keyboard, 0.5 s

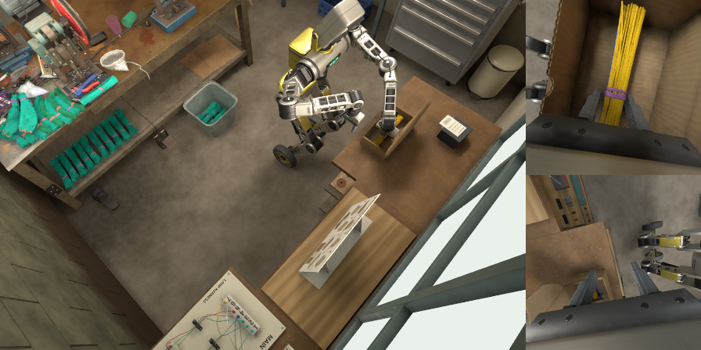R 334 1475 935, -1 100 0, -73 -1 69, 60. L 580 1673 1003, 23 94 25, 73 0 -68, 42. Base. Camera 1697, -4 91 42, 100 5 0

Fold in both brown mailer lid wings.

L> r36 z3
